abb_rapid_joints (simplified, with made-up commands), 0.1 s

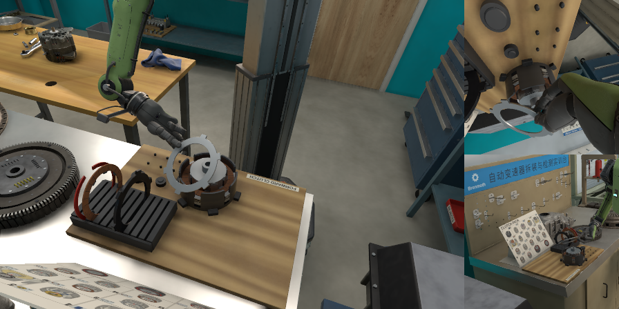R joints -56 51 58 71 -107, 133 -491 150, 99 13 5, -5 63 -77, 0, tips 16 42 123, 25 53 125, 7 54 125, -10 43 55. Torso joints 881. Base. Camera 653 -704 617, -61 44 -66, 53 84 7
MoveAbsJ [-56.1,51.2,57.8,70.8,-106.9], v10, fine, tool0;
g_MoveTo 0.0;
Set_thumb [15.8,42.4,123.4];
Set_index [24.6,53.5,125.1];
Set_middle [7.4,54.4,124.8];
Set_ring [-10.2,43.1,55.4];
Set_torso [880.6];
Set_base [0.0,0.0,0.0];

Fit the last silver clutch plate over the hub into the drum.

MoveAbsJ [-57.5,50.0,60.0,66.1,-122.4], v200, fine, tool0;
Set_thumb [19.4,76.1,104.0];
Set_index [18.7,33.4,115.0];
Set_middle [4.4,36.3,114.0];
Set_ring [-10.2,42.3,56.1];
Set_base [0.1,0.0,0.0];
